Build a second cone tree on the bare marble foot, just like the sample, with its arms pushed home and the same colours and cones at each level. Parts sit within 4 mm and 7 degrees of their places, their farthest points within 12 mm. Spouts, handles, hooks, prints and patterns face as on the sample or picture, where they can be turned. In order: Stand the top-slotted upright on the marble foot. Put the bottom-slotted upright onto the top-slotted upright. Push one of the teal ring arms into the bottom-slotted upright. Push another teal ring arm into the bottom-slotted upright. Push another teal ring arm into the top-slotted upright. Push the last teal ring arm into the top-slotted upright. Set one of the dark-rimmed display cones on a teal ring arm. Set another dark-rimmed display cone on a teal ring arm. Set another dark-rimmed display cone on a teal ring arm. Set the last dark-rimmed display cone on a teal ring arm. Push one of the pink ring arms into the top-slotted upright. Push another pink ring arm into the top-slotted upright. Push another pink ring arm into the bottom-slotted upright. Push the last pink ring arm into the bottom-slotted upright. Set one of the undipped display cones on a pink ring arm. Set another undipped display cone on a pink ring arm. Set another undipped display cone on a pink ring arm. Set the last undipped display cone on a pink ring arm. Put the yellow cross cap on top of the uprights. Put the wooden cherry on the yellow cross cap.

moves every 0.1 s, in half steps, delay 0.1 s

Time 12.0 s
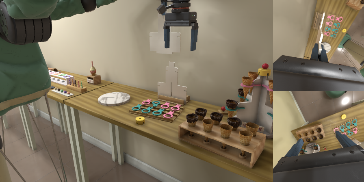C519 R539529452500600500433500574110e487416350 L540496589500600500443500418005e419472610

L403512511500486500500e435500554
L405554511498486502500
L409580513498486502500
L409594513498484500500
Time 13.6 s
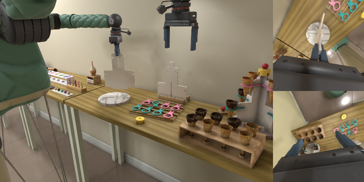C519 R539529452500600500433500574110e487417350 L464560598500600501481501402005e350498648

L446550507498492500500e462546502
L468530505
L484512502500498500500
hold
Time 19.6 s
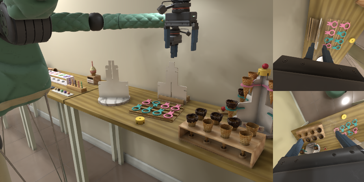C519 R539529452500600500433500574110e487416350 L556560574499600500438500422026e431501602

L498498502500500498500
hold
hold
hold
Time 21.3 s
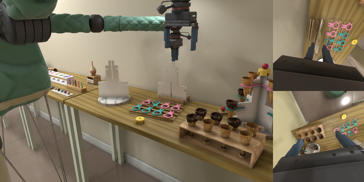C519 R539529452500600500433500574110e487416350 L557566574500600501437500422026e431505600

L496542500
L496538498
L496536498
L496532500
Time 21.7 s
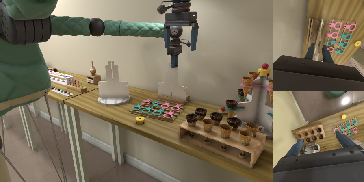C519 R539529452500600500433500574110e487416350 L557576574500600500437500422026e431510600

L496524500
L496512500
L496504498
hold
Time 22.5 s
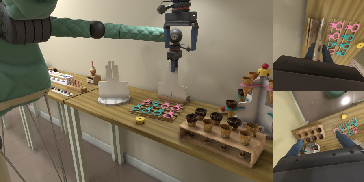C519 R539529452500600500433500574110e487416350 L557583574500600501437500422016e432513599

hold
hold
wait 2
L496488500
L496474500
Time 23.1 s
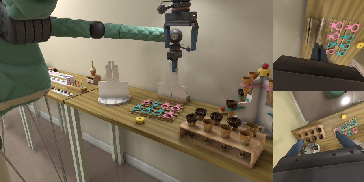C519 R539529452500600500433500574110e487416350 L557583574500600500437500422005e432513599

L496454500
L494436501
L484418504500504500500
L468412505500508500500
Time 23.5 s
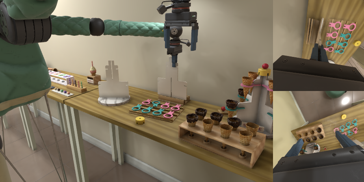C519 R539529452500600500433500574110e487416350 L556573574500600501437500422005e431509600

L445410511500516500500
L427414513500522500500
L411416519498526500500
L403416519498528500500
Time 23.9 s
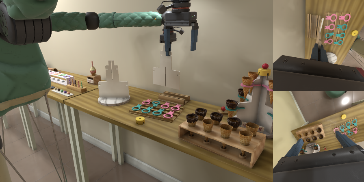C519 R539529452500600500433500574110e487416350 L544555577501600501428501431005e423499610

L401418519500528500500
L401416517500530502500
L401418517500530502500
L401418517498528502500
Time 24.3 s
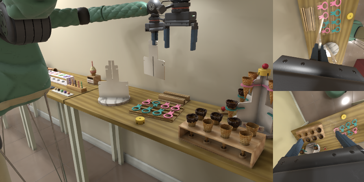C519 R539529452500600500433500574110e487416350 L524538581501600501415501448005e407491624

L399418520498530502500
L401418519500530500500
L401418519500530500500
L401418519500528502500
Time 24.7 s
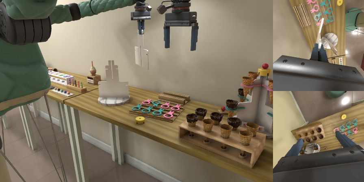C519 R539529452500600500433500574110e487416350 L504521584501600501406501467005e390484634

L397420520498530502500
L397428518500530500500
L393448520500530500500e416466526
L389472521500530502500e406462525
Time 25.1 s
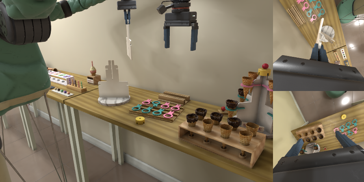C519 R539529452500600500433500574110e487417350 L484507588501600501401501488005e373478641

L388496523498528502500e404486525
L389518521498526502500e410520525
L409524519500522500500e427530519
L433522514500518500500e445524513
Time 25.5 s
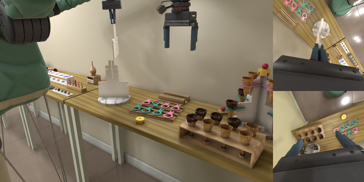C519 R539529452500600500433500574110e487416350 L461507592500600500400500507005e351475646

L461512508
L480504502500504502500
hold
hold
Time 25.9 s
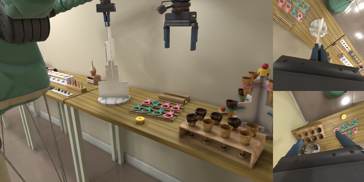C519 R539529452500600500433500574110e487417350 L454510594500600500401500514005e342478648

hold
hold
hold
hold
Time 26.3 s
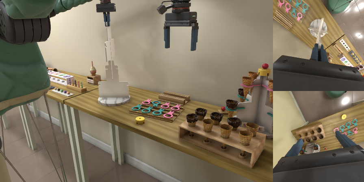C519 R539529452500600500433500574110e487416350 L454510594500600500401500514005e342478648

L496498500
hold
hold
L496498500
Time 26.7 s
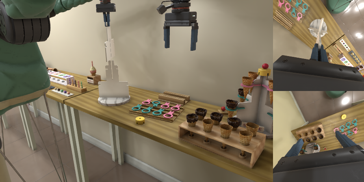C519 R539529452500600500433500574110e487417350 L454510594500600500401500514005e342478648

hold
hold
hold
hold
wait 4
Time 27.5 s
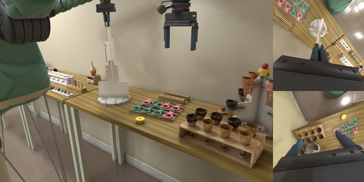C519 R539529452500600500433500574110e487417350 L454510594500600500401500514005e342478648

hold
L496502500
L496508500
L496514498
L496518498
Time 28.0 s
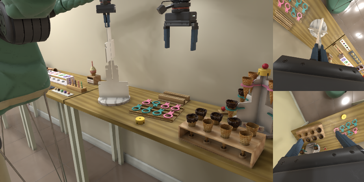C519 R539529452500600500433500574110e487416350 L454512594500600500401500514005e342478648

L496522500
L496526500
L494540501498502498500
L494556501
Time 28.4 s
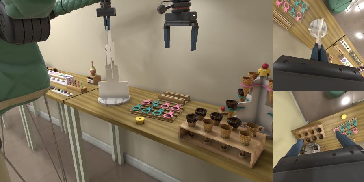C519 R539529452500600500433500574110e487416350 L454517594500600500401500514005e342481649

L496570500500500500500e506532501
L496576500
L498578500
L496576500
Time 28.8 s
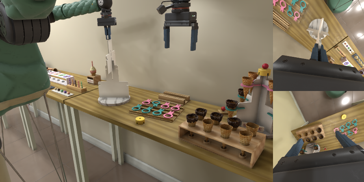C519 R539529452500600500433500574110e487417350 L454532594500600500401500515005e340487649

L496568498
L494556499
L496540500
L496532500e506518501
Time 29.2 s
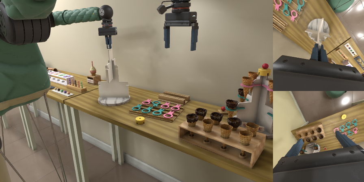C519 R539529452500600500433500574110e487417350 L454546594500600500401500515005e340494650

L496538500e508514499
L498552500
L498568500
L498574500
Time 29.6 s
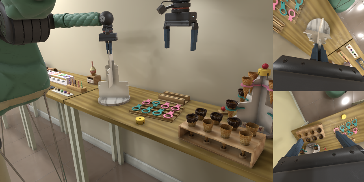C519 R539529452500600500433500574110e487417350 L454555594500600500401500514005e340498650

L496578500
L496578500
L498566500
L498552500
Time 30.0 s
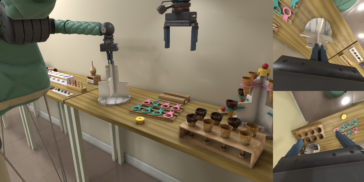C519 R539529452500600500433500574110e487417350 L454571594500600500401500514005e340506650

L496538500
L496528500
L498518500e512508497
L498514500e508504499
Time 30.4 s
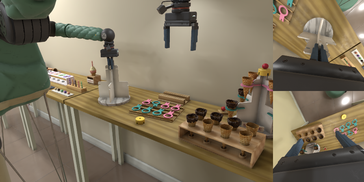C519 R539529452500600500433500574110e487417350 L454579594500600500401500514005e340511649

L498508500
L496508500
L496510500
hold
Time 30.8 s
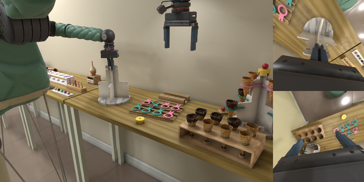C519 R539529452500600500433500574110e487417350 L454580594500600500401500514005e341510649

hold
hold
L498512500
L496514500
L496516500
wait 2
L496512500
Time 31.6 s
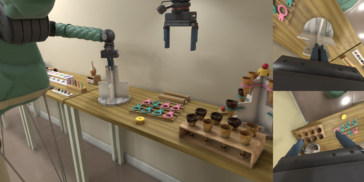C519 R539529452500600500433500574110e488417351 L454580594500600500401500514005e341511649

L496508500
L496502500
L496498500500500498521
hold
hold
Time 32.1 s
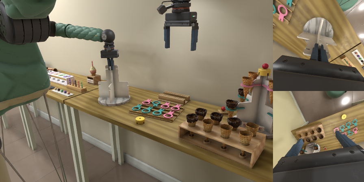C519 R539529452500600500433500574110e488417351 L454580594500600500401500514005e340511649

hold
L496496498
hold
hold
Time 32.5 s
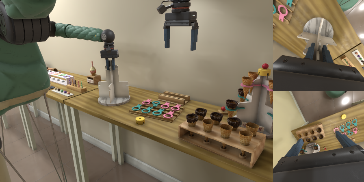C519 R539529452500600500433500574110e487417350 L454580594501600500401501514026e340511649

L498488500
L498474500
L496454500
L496434500
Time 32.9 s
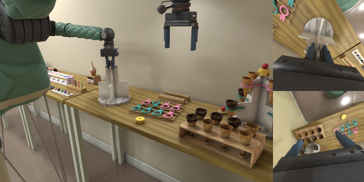C519 R539529452500600500433500574110e487417350 L454577594501600500401501514026e340510649

L496418500
L496416498e508464501
L498432498e508468501
L498450500e512480499
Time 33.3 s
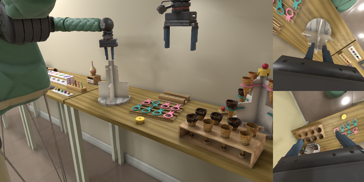C519 R539529452500600500433500574110e487417350 L454560594501600500401501514026e339503650

L498476502498500502500e512490499
L498490502e510500499
Le508506499
hold
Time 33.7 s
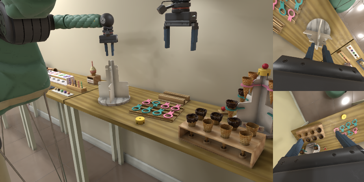C519 R539529452500600500433500574110e487417350 L454556594500600500401500514026e340499650

hold
hold
hold
hold
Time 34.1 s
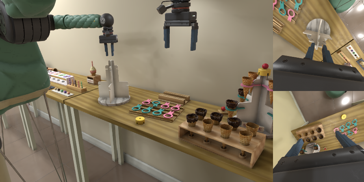C519 R539529452500600500433500574110e487416350 L454556594500600500401500514026e340500650

hold
L498498500
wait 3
L496496498e510488499
Re513506511 Le510464499
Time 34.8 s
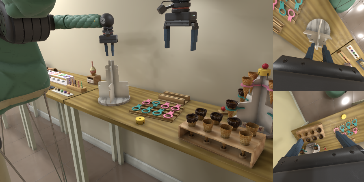C519 R539529452500600500433500574110e488416350 L454556594500600499401500514026e340500650

Le514446497
Le510438497
Le514440495
Le512442495
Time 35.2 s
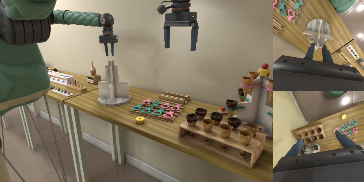C519 R539529452500600500433500574110e487417350 L454556594500600500401500514026e341489650

Le515446493
L498498500e517442490
Le519438488
Le521440486
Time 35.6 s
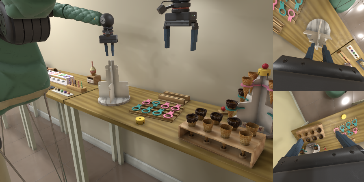C519 R539529452500600500433500574110e487417350 L454556594500600500401500514026e342476648

Le523440484
Le524440482
Le522442482
Le522440480
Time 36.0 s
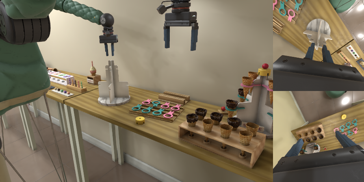C519 R539529452500600500433500574110e487417350 L454556594500600500401500514026e344462645

Le526442477
Le530440473
Le530444473
Le524460480
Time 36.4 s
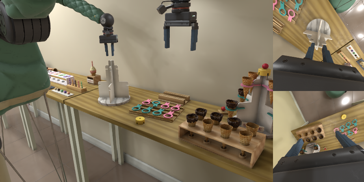C519 R539529452500600500433500574110e487417350 L454556594500600500401500514026e347449640

hold
hold
hold
hold
